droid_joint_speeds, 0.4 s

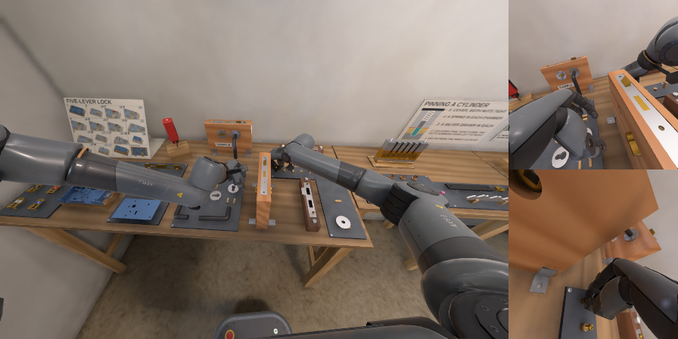R joints 52 43 -60 76 65 -42 -16, 711 -157 36, 17 -14 -97, 61 79 0, 0, tips 17 36 124, 24 53 125, 6 52 125, -13 40 62. L joints 95 57 -117 121 23 -41 135, 554 9 130, 4 -39 -92, -100 -6 -2, 25, tips 16 -18 123, 26 -75 125, 6 -44 74, -13 -40 67. Torso joints 705. Base. Camera 131 -6 613, 70 -5 -71, -7 -100 0

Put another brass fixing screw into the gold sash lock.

[0.09, 0.17, 0.02, 0.22, 0.08, -0.13, 0.07, 0.99, 0.000, 0.000, 0.000, 0.000, 0.000, 0.000, 0.000, 0.000, 0.000, 0.000, 0.000, 0.000, 0.00, 0.00, 0.00, 0.00, 0.00, 0.00, 0.00, 0.73, 0.000, 0.000, 0.000, 0.000, 0.000, 0.000, 0.000, 0.000, 0.000, 0.000, 0.000, 0.000, -0.001, 0.000, 0.000, 0.000]
